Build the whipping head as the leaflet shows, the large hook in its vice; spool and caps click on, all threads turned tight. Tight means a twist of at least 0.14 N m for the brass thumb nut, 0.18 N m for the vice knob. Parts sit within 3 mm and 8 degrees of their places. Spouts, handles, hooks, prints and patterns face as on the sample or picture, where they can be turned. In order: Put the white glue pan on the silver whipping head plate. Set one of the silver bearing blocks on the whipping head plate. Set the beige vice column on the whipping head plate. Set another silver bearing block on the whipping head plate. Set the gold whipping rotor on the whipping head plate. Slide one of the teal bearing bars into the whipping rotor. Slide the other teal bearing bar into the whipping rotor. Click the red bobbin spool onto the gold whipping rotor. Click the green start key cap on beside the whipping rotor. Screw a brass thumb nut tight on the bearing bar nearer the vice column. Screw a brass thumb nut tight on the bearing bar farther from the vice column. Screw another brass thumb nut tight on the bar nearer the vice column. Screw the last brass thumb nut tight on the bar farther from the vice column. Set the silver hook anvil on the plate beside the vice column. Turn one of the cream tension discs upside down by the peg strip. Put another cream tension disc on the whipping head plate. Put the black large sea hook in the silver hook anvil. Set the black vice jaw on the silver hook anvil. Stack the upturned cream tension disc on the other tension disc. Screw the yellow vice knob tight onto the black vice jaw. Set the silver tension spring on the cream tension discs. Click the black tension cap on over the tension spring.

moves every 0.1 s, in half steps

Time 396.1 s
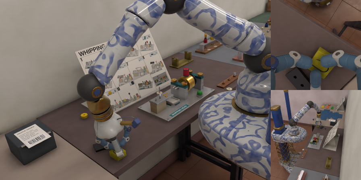C527 R473641425518597518431525432016t500486632i515508633m485508633e519531447

Rt500504500
hold
Rt500504500
Rt500504500
Rt500504500
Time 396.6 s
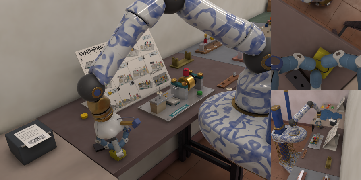C527 R474641425518597518431525432013t500492632i515509632m485509633e519531447

Rt500504500
Rt500500499i499499499m502499499
Rt500500499i496498498m504498498
Rt500500499
Rt500501499m504498498
